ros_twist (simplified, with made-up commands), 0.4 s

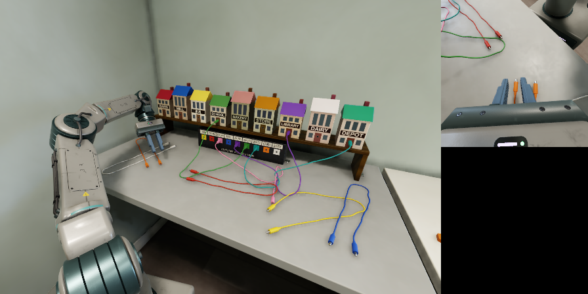R 553 159 70, -42 -48 -77, -75 66 0, 24. Base. Camera -112 -253 430, 88 19 -43, 21 -98 1

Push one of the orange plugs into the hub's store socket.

twist: {linear: {x: 0.000, y: 0.001, z: -0.036}, angular: {x: 0.01, y: 0.00, z: -0.32}}
gripper: {position: 0.024}
cmd_vel: {linear: {x: 0.000, y: 0.000}, angular: {z: 0.000}}
